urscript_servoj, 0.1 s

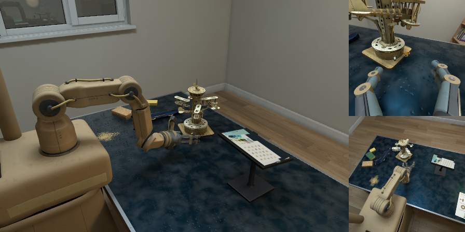R joints 8 83 92 137 80 -119, 547 9 808, 93 20 -31, 25 -96 13, 94, tips 0 -55 122, 10 53 124, -10 53 124. Torso joints 447. Camera -6 -786 1399, 47 76 -46, 85 -53 -1
servoj([0.1338, 1.4455, 1.6130, 2.3909, 1.3945, -2.0759])
rq_move(29)
set_thumb([0.000, -0.055, 0.122])
set_index([0.010, 0.053, 0.124])
set_middle([-0.010, 0.053, 0.124])
set_torso([0.447])

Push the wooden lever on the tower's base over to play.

servoj([0.1253, 1.5309, 1.3709, 2.4198, 1.2133, -1.9491])
rq_move(28)
set_thumb([0.000, -0.054, 0.122])
set_index([0.010, 0.054, 0.123])
set_middle([-0.010, 0.054, 0.123])
